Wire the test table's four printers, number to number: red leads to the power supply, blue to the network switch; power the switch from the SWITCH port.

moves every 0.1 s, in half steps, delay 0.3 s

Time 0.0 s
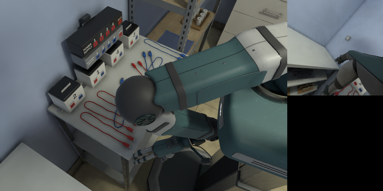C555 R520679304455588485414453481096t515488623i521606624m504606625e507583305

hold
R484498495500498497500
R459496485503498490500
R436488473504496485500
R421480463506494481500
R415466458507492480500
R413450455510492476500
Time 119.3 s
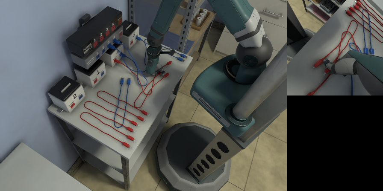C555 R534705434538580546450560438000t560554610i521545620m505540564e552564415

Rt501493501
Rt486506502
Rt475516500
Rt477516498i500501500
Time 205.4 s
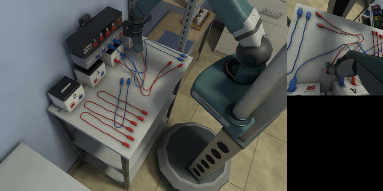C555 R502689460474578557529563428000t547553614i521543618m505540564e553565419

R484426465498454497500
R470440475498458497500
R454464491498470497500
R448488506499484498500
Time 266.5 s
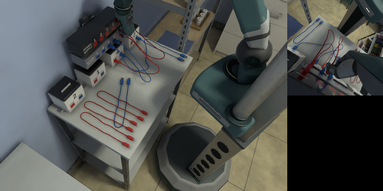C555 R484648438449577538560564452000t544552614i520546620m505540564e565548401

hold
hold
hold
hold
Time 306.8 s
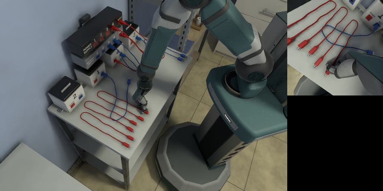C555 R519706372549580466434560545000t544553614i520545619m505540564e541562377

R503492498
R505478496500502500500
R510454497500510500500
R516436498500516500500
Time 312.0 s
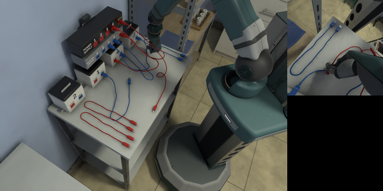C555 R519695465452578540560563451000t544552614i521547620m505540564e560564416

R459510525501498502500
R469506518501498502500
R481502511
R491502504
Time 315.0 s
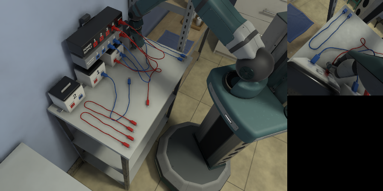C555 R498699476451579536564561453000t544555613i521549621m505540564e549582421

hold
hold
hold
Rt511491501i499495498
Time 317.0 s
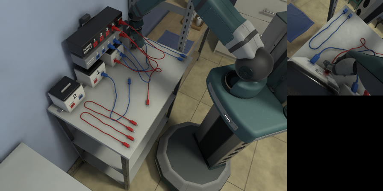C555 R498699476450579536564561454000t555552613i523552621m505540564e550581421

R549470469499502498500t499500500i500500499
R567470459499506498500t498500501i500509504
R583474452499508498500t497500501i501511505
R592478446499506498500
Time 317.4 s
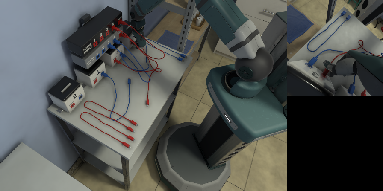C555 R501697474450579536564562454000t555552613i520534615m505540564e552577420

R597480439499506498500i500503501
R598480434t499501500
R597480429i500501500
R595482423499498498500
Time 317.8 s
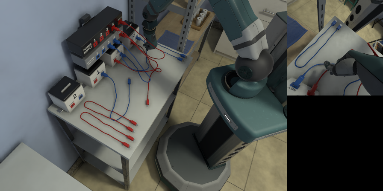C555 R517691465452579538562561451000t552552614i520544619m505540564e560564415

R590482420499496498500
R579482415499492498500
R555484406499480498500
R523488399499468498500
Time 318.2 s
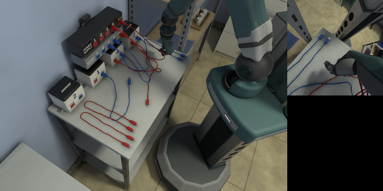C555 R538687450453579539562561450000t551553614i520545619m505540564e571552408

R481490403499454498500
R451490409499442498500
R435492414499432498500
R432494416500426500500
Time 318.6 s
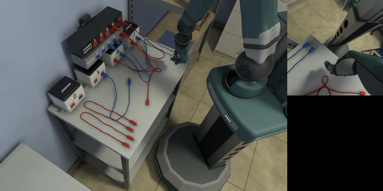C555 R550684431448579532568561458000t551553614i520545619m505540564e578544397

R438498422500422500500
R447500427500418500500
R456502433500416500500
R464502434500416500500
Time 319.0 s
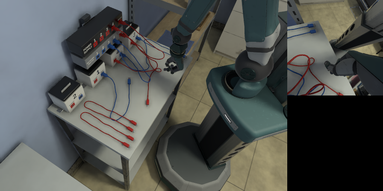C555 R539682412440580506579560492000t551553614i520545619m505540564e575542388

R473502433500416500500
R481502433500418500500
R490504435500418500500
R494506440500418500500
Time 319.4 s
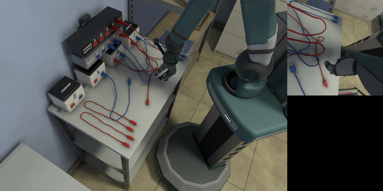C555 R530683396447580472570560538000t551553614i520545619m505540564e571542382

R478508449500416500500
R458512459500414500500
R441516466500412500500
R432518468500412500500
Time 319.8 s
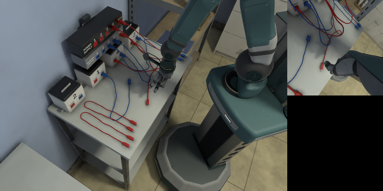C555 R529683382468580449542560568000t551553614i520545619m505540564e568543378

R428518469499410498500
R426520467499410498500
R425520465500412500500
R428522466498418501500
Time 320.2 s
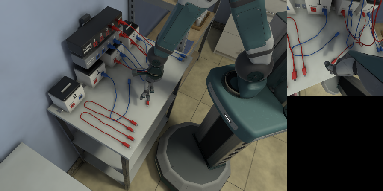C555 R519686373509580440489560579000t551553614i520545619m505540564e558547375

R443528472498436501500
R463534480500456500500
R483534490500478500500
R493528498501492502500
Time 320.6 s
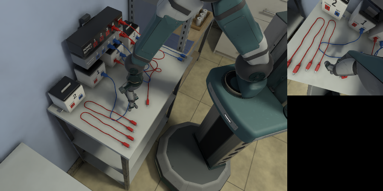C555 R506691366543579457446561557000t551553614i520545619m505540564e547556371

R498518501
R500510500
R500504500500500500500
hold
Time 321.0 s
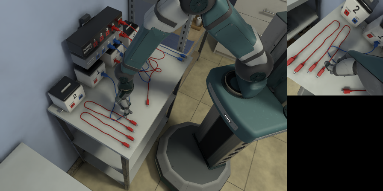C555 R501697363552579467435562544000t551553614i520545619m505540564e540562370

hold
hold
hold
Rt504500499
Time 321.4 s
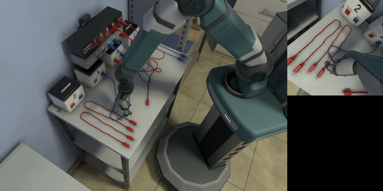C555 R501699363552579467435561544000t551553614i520545619m505540564e539563370

hold
Rt504500498
Rt503500498
Rt503500498
Rt503501499
Rt503501499
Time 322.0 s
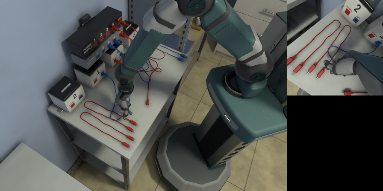C555 R501699363552579467435561544000t555553612i520545619m505540564e539563370

hold
hold
R509504496t499500500
R519510489t499500500
R529518482500500497500
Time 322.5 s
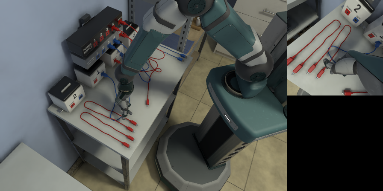C555 R501699363552579467435561544000t560554610i520545619m505540564e539563370

R531524478
R524528482
R511526492
R504518499
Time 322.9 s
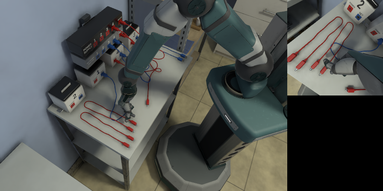C555 R505701361552578467435562544000t559554610i520545619m505540564e539564368

R500510500
hold
hold
hold
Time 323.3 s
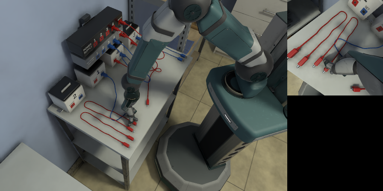C555 R507706359553578467435562544000t559554610i520545619m505540564e537566367

Rt480505503
hold
Rt480505502
Rt481505501
Rt481503501i500498500
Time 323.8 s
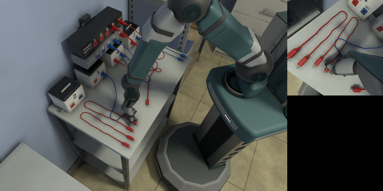C555 R507706359552578467435562544000t550555613i520545619m505540564e537566367

Rt480502502
Rt482501503i500495499
Rt482500502
Rt482500503
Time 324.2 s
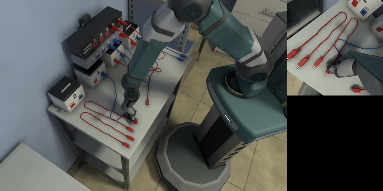C555 R507706359552579467435562544000t544554614i520547621m505540564e537566367

hold
hold
hold
R503492500
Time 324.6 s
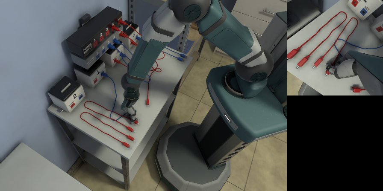C555 R507706359552578467435562544000t544552614i520545621m505540564e537566367

R501476502500498500500
R496452508500488500500
R492434516500480500500
R493444518500480500500
R497466512500486500500
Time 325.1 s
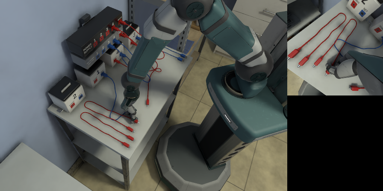C555 R507702359553578467435562543000t544552615i520546621m505540564e538565367

R498486504
hold
hold
hold
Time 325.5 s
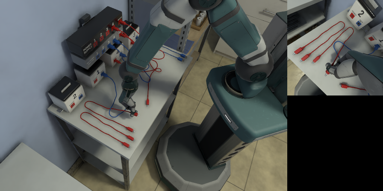C555 R506693363556578474430562535000t544552615i520546621m505540564e544558369

R496496505500488500500
R491490509498474501500
R485482516500452503500
R479476523499432506500
R476472525499418506500
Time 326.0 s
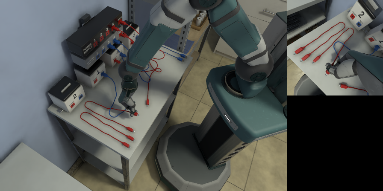C555 R506692362556578474430562534000t544552615i520546621m505540564e544558369

R476472525501412504500
R477474522501408504500
R477478522502408503500
R475484520504408505500
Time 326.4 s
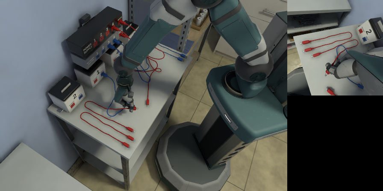C555 R502688368560580501420560499000t544552615i520546621m505540564e545557369

R473492520504408505500
R474496519504410505500
R474498519505410504500
R477500519506410505500
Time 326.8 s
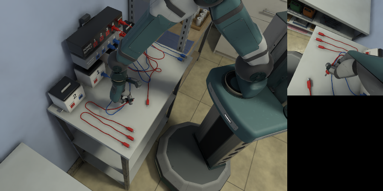C555 R496683374544581538435558450000t544552615i520546621m505540564e546556369

R479502523506410505500
R477508526508412504500
R471516531508414504500
R463528537511416505500
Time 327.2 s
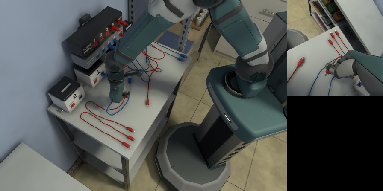C555 R490683378509581558476559423000t544552615i520546621m505540564e546557369

R458534541511418505500
R459536542510430503500
R457534543510442503500
R456536542507458502500
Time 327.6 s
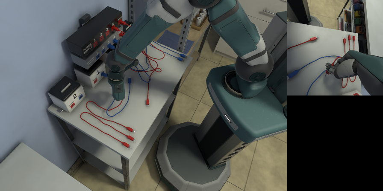C555 R482686384470577557522563426000t544552615i520546621m505540564e544559371

R453534541506472501500
R455530537504482502500
R458526533503488500500
R464516526
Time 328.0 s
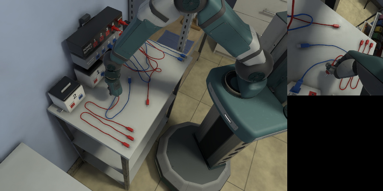C555 R472693392447573543549568445000t544552615i520546621m505540564e537566376

R471510521
R482504513501500502500
R492502506
hold
